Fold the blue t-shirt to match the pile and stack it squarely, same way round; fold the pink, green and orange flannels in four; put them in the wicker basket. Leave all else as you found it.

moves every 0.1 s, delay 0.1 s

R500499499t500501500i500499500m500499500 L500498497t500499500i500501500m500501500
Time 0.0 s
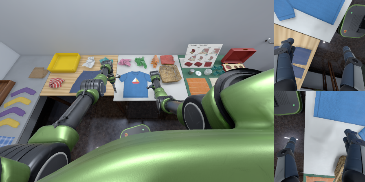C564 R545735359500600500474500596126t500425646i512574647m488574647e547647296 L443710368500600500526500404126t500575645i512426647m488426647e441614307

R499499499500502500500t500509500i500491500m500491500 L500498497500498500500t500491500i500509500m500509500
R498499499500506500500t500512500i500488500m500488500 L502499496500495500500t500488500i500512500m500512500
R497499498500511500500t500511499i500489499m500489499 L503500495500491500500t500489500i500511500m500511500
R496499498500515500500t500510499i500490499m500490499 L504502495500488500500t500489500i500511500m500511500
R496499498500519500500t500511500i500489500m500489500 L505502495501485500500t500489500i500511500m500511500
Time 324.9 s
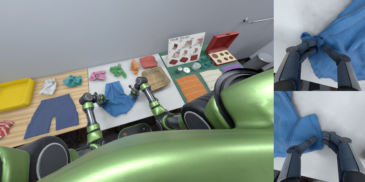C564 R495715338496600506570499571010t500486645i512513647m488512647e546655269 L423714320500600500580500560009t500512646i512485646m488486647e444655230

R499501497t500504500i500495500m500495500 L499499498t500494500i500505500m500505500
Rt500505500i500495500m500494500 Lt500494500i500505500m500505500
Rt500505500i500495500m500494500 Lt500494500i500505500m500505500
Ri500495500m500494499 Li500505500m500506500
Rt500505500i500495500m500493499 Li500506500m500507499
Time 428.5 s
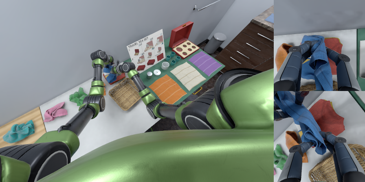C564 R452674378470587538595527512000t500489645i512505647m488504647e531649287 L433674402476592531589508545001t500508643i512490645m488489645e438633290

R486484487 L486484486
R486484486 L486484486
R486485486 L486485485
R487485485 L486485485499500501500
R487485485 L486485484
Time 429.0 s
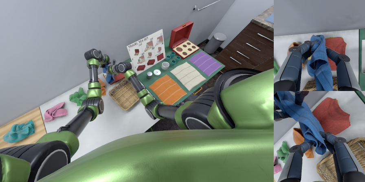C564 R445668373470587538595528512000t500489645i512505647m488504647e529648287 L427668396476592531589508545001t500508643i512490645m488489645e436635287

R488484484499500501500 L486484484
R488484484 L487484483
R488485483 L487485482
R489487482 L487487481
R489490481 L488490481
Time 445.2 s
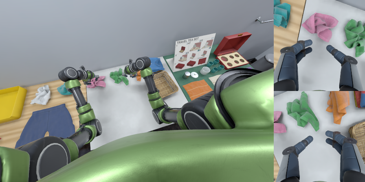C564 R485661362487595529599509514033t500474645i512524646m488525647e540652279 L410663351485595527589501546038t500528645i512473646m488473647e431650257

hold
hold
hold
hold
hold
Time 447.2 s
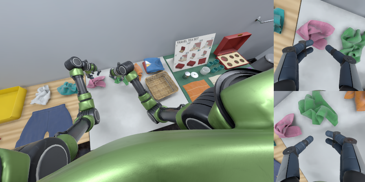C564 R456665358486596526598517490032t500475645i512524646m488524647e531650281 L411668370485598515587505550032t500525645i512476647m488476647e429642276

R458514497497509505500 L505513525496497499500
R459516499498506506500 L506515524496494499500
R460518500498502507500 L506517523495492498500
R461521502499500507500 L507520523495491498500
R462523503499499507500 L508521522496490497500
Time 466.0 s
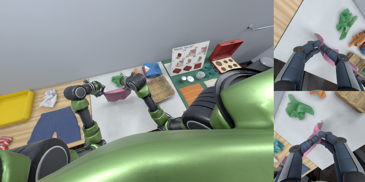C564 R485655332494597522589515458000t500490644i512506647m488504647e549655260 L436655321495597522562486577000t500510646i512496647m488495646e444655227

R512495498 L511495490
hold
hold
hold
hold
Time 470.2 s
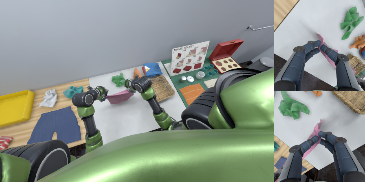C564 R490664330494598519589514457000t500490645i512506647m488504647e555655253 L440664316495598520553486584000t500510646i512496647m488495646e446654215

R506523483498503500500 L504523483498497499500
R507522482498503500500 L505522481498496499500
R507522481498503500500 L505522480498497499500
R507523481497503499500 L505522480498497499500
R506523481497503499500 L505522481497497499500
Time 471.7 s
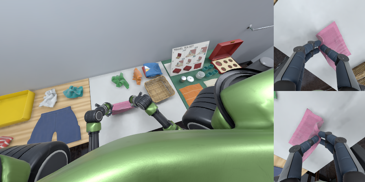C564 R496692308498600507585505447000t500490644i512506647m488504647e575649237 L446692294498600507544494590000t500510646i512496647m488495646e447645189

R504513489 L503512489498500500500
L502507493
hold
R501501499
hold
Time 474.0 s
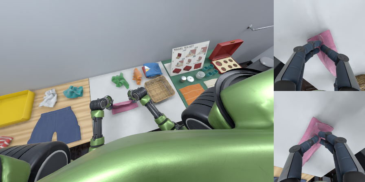C564 R492704325501600496580497441000t500490644i512505647m488504647e558654249 L443704311501600496529503596000t500510646i512497647m488495647e445653211

R499519511498503499500 L497519513498495500500
R499519510498503499500 L497519511498496500500
R499520508498503499500 L498520509498497500500
R499519507 L498519507499497500500
R499517505499502499500 L498517505499498500500
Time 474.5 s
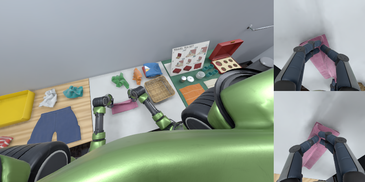C564 R491713329502600493577494437000t500490644i512505647m488504647e555655253 L442713316502600493523507597000t500510646i512497647m488494647e445654218

R500514503 L499514503
R500510501 L499510501499499500500
hold
hold
L500500499
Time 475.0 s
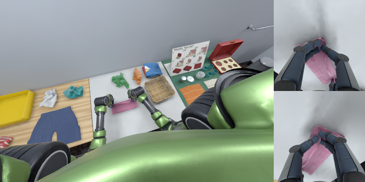C564 R491718331503600492576493436000t500490644i512505647m488504647e554655254 L441718318502600491521508597000t500510646i512497647m488494647e444655220

hold
hold
R501496498 L500496497501500500500
R501492497501500500500 L501492495
R502487494502499501500 L502487492502501500500
R503483491 L503484489502501501500
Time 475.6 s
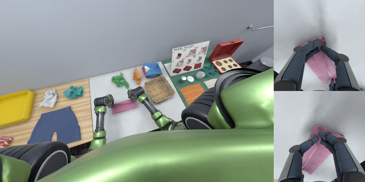C564 R491716330502600493577494436000t500490644i512505647m488504647e554655253 L442716316503600492521507597000t500510646i512497647m488494647e445654218

R504481488502498501500 L504480487503502501500
R504479487503498501500 L504479485503502501500
R505477486503498501500 L504478484503503501500
R505476485503497500500 L504477483502503501500
R505477483502497500500 L505477483502503501500
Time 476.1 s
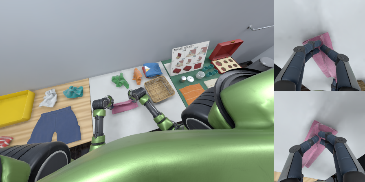C564 R492707325501600497579497438000t500490644i512505647m488504647e559654248 L443707311501600497524503597000t500510646i512497647m488495647e445653210

R506479481502496501500 L505478482502503501500
R506483480502497501500 L505482481503504501500
R507488480503497501500 L505488480503503501500
R505497485504498501500 L504497484503502501500
R503506491504500501500 L502506491504499501500
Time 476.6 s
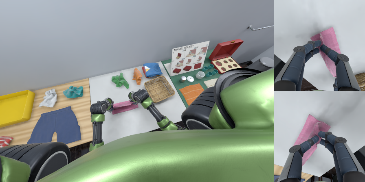C564 R494701318500600501581501442000t500490644i512505647m488504647e565652242 L445701304500600500529500596000t500510646i512497647m488495646e445650201

R500515502504502501500 L500515502504497501500
R497520510503503501500 L497521510503496501500
R496523514503503501500 L496524513503496501500
R496524513 L496524513503497500500
R498524511503502501500 L497523510503498500500
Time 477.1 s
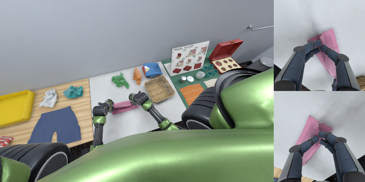C564 R493708321498600505580504440000t500490644i512505647m488504647e565652242 L444709307498600505525495597000t500510646i512497647m488495646e445650201

R499522508 L497521508503498501500
R499519505503501501500 L498518506
R499514504 L499514504502499501500
R500509502502501500500 L499509502
hold
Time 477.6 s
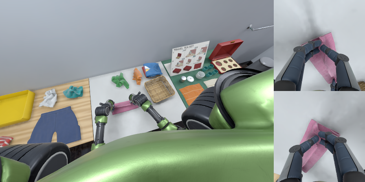C564 R493716323498600508579507439000t500490644i512505647m488504647e564653243 L444716310498600508523493597000t500510646i512497647m488495646e444651202

hold
L500500499
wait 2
R500496500 L500496499
R500492499499500500500 L500492499499500500500
R500486499498499500500 L500486499
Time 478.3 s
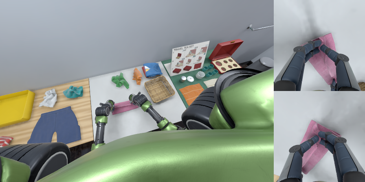C564 R493716323498600508579507439000t500490644i512505647m488504647e564653243 L443716310498600508523492597000t500510646i512497647m488495646e444651202

R501482499498499499500 L500482498498501499500
R501479498498499499500 L500479497498501499500
R502478497498499499500 L501478496498502499500
R502478494498498499500 L502478495498502500500
R503478492 L502479492498503500500
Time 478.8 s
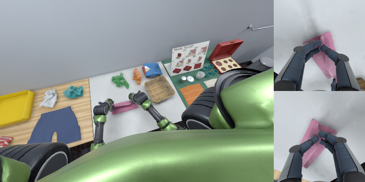C564 R493708323498600506580505440000t500490644i512505647m488504647e564653243 L444708309499600506524495597000t500510646i512497647m488495646e445651202

R503479488499498500500 L503479488499503500500
R504480485499498500500 L504480485499503500500
R505481482499498500500 L505480482499503500500
R506482480499498499500 L505482481499503500500
R506484480500498499500 L505484479499503500500
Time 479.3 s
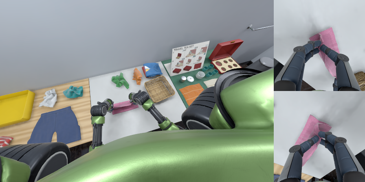C564 R494700317498600504581504442000t500490644i512505647m488504647e567652240 L445699303499600504529496596000t500510646i512497647m488495646e445649198

R506487479500497499500 L505487479499503500500
R506489479500497500500 L505489478499505500500
R506492478499497500500 L505492478500506500500
R506495479499497500500 L505495479500506500500
R505500481 L505500481
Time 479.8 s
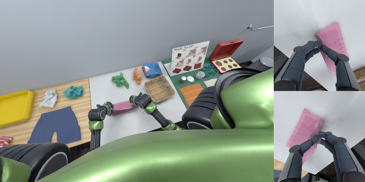C564 R497695309499600504584503445000t500490644i512506647m488504647e574649237 L447695295499600503535497594000t500510646i512497647m488495646e445646189

R504504485 L504504485500502500500
R503508490 L503508490
R501508497 L501508497
R500508503 L499507502
R499507509500501500500 L498507508500499500500
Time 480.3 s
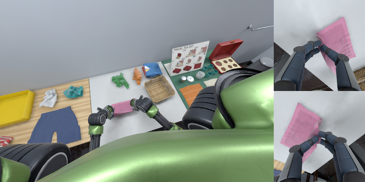C564 R498697304499600503585503447000t500490644i512506647m488504647e577648236 L449697290499600503537497593000t500510646i512496647m488495646e444644186

R498509512 L497509512500498500500
R497511514501502500500 L496511514500497500500
R496512515 L496512515500496500500
R497513515501502500500 L496513515
R497513515501502500500 L496513514501497501500
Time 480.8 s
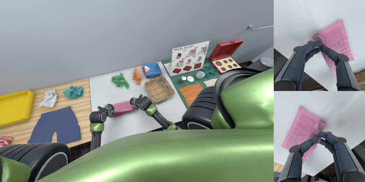C564 R497701309499600504584503445000t500490644i512506647m488504647e573649237 L447701295499600503534497594000t500510646i512497647m488495646e445646191

R497514514501502500500 L496514514501497501500
R497514514501502500500 L496514514502497501500
R496514514501502501500 L496514514502497500500
R496514515502502501500 L496514514502497500500
R497514514502502501500 L496514514502497500500
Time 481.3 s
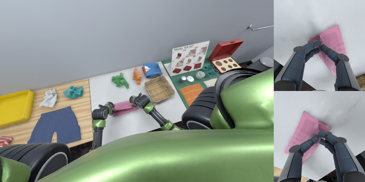C564 R495707315499600505582504443000t500490644i512505647m488504647e568651240 L446707301499600505530496595000t500510646i512497647m488495646e445649196

R497514514502502501500 L496514514502497501500
R496513513502502501500 L496513513502497501500
R497512512502502500500 L496512512502497501500
R497510510502502500500 L496510510502497500500
R498507508 L497508507
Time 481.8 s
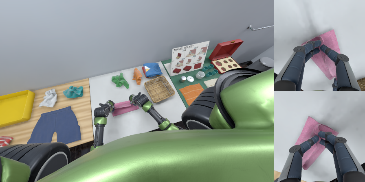C564 R493713321498600507580506441000t500490644i512505647m488504647e565652242 L444713307498600507526493596000t500510646i512497647m488495646e445650200

R499505505
L499502502
hold
hold
hold
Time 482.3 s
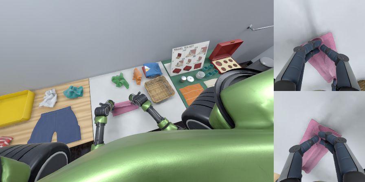C564 R493714323498600508580507440000t500490644i512505647m488504647e564652243 L444714309498600508525492597000t500510646i512497647m488495646e445651202

R502496497 L501497497
R502492494500499500500 L502495495500501500500
R503487490 L503491491499502500500
R504484487499498500500 L503489488499503500500
R505481484498498499500 L504486485498503500500
R505480482498497499500 L504484484498503500500
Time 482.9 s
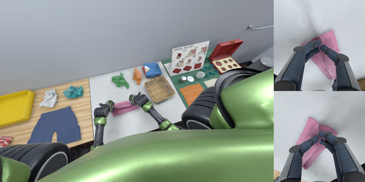C564 R494709319498600507581506442000t500490644i512505647m488504647e567652241 L445711305498600507527493596000t500510646i512497647m488495646e445650199

R505479480498497499500 L505483483498504500500
R505479480499497499500 L505482482498504500500
R506479480499498499500 L505480481498504500500
R507479479498498499500 L505478480498504500500
R507480479498498500500 L506478480499504500500
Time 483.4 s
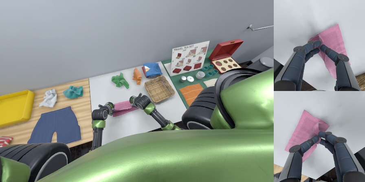C564 R496701311499600505583504445000t500490644i512506647m488504647e572650237 L447703298499600505533496594000t500510646i512497647m488495646e444647193

R507484478498497500500 L506480480499503500500
R506491479499497500500 L505486482499503500500
R505499479499496499500 L504491486499503500500
R503505483 L503496489
R502509487500497500500
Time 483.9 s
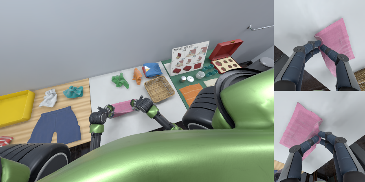C564 R498697302499600503586502449000t500490644i512506647m488504647e579647235 L449697291499600504537497593000t500510646i512497647m488495646e444644187

R501508494 L500501498
R500507500 L499504503
R498507505500501500500 L497507508500499500500
R497508509 L496510512500498500500
R496509511500502500500 L495512514500497500500
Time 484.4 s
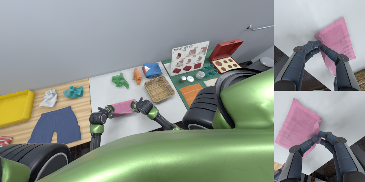C564 R498701302499600503586503449000t500490644i512506647m488504647e579647235 L448699293499600503536497593000t500510646i512497647m488495646e444645188

R496510513 L496513515501497500500
R496511513501502500500 L496514515501497500500
R496512513501502500500 L496514515501497500500
R496513513501502500500 L495514515501497500500
R496514514501502500500 L495514515501497500500
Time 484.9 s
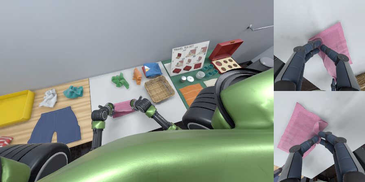C564 R496706307499600504585503447000t500490644i512506647m488504647e574649237 L446705299499600504532497595000t500510646i512497647m488495646e445648194

R496514514501502501500 L495514515501497500500
R496514514502502501500 L496514515502497500500
R496514514502503501500 L496514515502496501500
R496514514502503501500 L496514514502496501500
R496513514502503501500 L496513514502497501500
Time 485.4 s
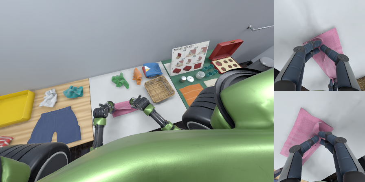C564 R494712313498600506583505444000t500490644i512506647m488504647e570650239 L445711305498600506527495596000t500510646i512497647m488495646e445650199

R497513513502503500500 L496513513502497500500
R497511511502503500500 L496511510502498500500
R498508508 L497508508502498500500
R499504505
R500502502
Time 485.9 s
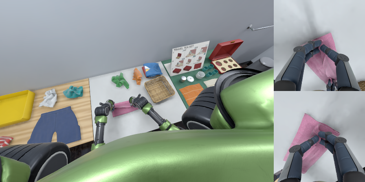C564 R493716318498600508581506441000t500490644i512505647m488504647e568652241 L443715310498600508524493597000t500510646i512497647m488495646e445651203

L500500500
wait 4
L500500499
hold
L499501499
hold
hold
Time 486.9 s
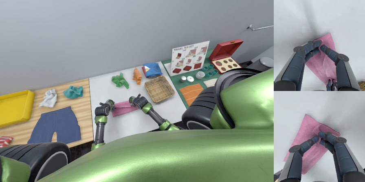C564 R493716318498600508581506441000t500490644i512505647m488504647e568652241 L443716310498600508524492597000t500510646i512497647m488495646e445651203

L500499500
hold
R500499500
R500500503501500501500 L500501500
R499501506502501501500 L499502501501500501500
R498502508 L499503502502500501500
R498502509502501501500 L499503503
R498502509502501501500 L499503503502500500500
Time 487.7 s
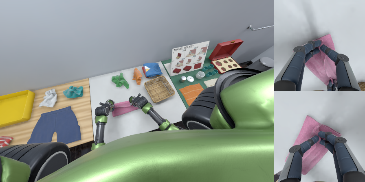C564 R493717320497599510580508441000t500490644i512505647m488504647e566652242 L443717311497599510524491597000t500510646i512497647m488495646e445651203

R498502509 L499503503502500500500
R499501506502501500500
hold
hold
hold
